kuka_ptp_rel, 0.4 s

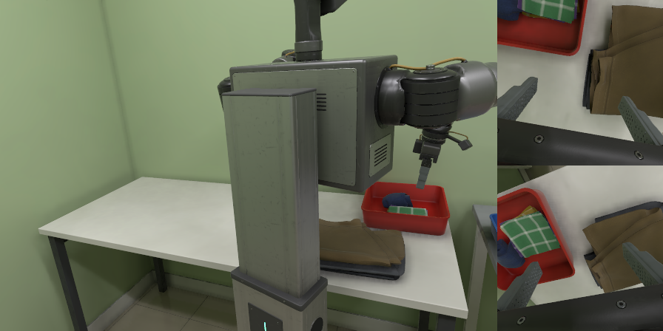R joints 96 35 -101 130 -71 -2 81, 411 -171 241, 1 18 -98, -98 -21 -5, 110. L joints 101 12 -107 126 -68 -6 126, 400 62 241, 8 -12 -99, -97 -24 -5, 110. Torso joints 826. Base. Camera -679 -453 636, 70 65 -30, 66 -75 -8

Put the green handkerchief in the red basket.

END
